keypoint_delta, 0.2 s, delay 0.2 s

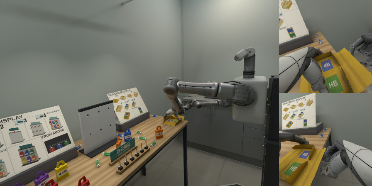R 378 543 1488, -44 74 -51, -75 0 66, 25, tips 15 30 134, 25 72 135, 7 72 135, -11 43 71. L 297 532 1397, 25 94 23, 77 -5 -64, 104, tips 6 40 114, 25 -126 125, 7 -124 132, -12 -126 124. Base. Camera 553, -1 17 99, 100 7 0

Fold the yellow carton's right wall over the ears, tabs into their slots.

R478450476520520515512519520t500500501m500500500r500500500 L502506498497502504497497504t499494505i500500500m500512503r500502501 B500500500
